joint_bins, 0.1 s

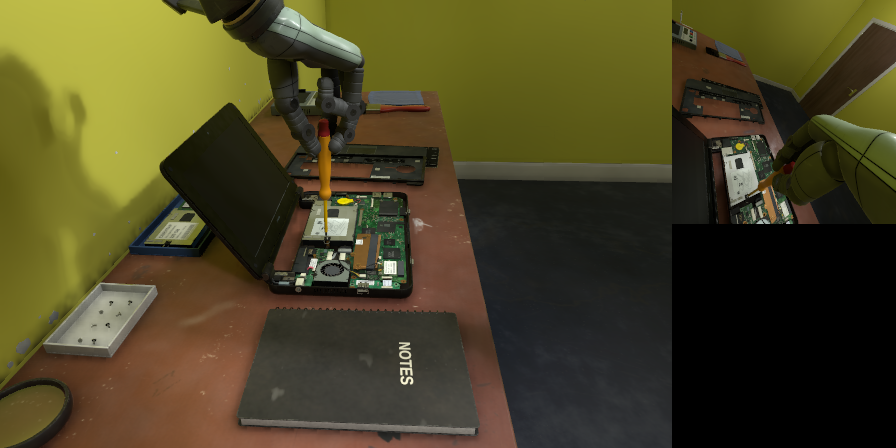R joints -82 30 55 -32 -111 124, 269 477 163, 3 -6 -100, 68 -73 7, 4, tips 20 45 148, 31 66 150, 8 69 150, -14 52 67. Torso joints 818. Camera -289 379 359, 86 13 -49, 13 -99 -4

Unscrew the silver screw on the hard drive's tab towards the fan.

126 119 143 121 135 109 0 128 128 128 128 128 128 128 128 128 128 128 128 128
